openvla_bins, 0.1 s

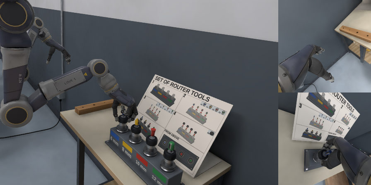R -66 106 873, -11 93 34, 99 7 13, 34, tips 8 22 124, 25 70 126, 7 72 125, -10 40 59, -21 39 54. L -487 -182 1266, -11 94 34, -89 6 -46, 96, tips 15 12 123, 21 -106 124, 4 -106 125, -13 -107 122, -28 -104 102. Base. Camera 529, 11 -93 -34

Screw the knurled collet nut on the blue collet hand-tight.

128 128 127 126 141 131 43 129 130 127 128 127 128 128 127 127 128 128 128 128 129 127 128 128 128 128 128 128 255 128 128 128 128 128 128 128 128 128 128 128 128 128 128 128 128 128 128
